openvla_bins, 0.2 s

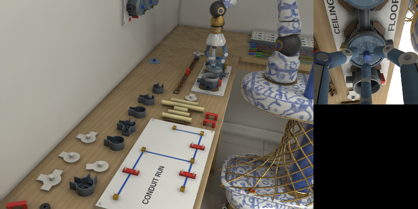R 276 -197 1559, 2 89 45, 66 33 -68, 29, tips 0 -21 146, 20 12 146, -19 12 146. Base. Camera 655, 5 -87 -49

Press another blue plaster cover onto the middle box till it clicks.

128 119 123 128 128 128 61 128 129 128 126 127 128 130 127 128 128 128 128
